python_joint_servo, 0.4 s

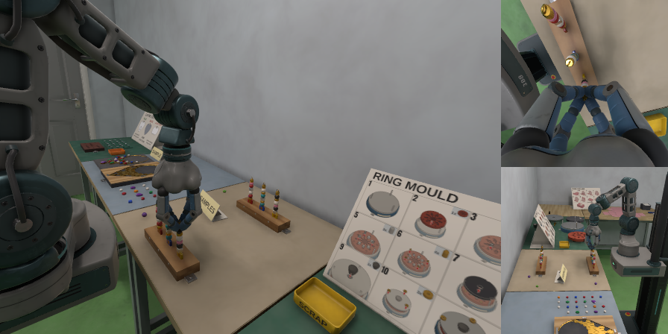R joints 101 -119 1 129 0 50 84, 298 -77 127, 0 0 -100, 41 -91 0, 6, tips 0 -12 157, 13 0 157, 0 13 157, -12 0 157. Torso joints 571. Base. Camera 79 -560 442, 64 71 -31, 76 -65 7
arm.servo_j([1.755, -2.070, 0.015, 2.251, 0.001, 0.880, 1.460])
arm.gripper.move(0.006)
arm.move_thumb(0.000, -0.012, 0.157)
arm.move_index(0.013, 0.000, 0.157)
arm.move_middle(0.000, 0.013, 0.157)
arm.move_ring(-0.012, 0.000, 0.157)
torso.move(0.571)
base.move(0.000, 0.000, 0.000)

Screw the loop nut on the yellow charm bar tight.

arm.servo_j([1.794, -2.099, 0.036, 2.223, -0.001, 0.887, 1.912])
arm.gripper.move(0.000)
arm.move_thumb(0.000, 0.009, 0.144)
arm.move_index(-0.018, 0.000, 0.135)
arm.move_middle(0.000, -0.017, 0.136)
arm.move_ring(0.018, 0.000, 0.136)
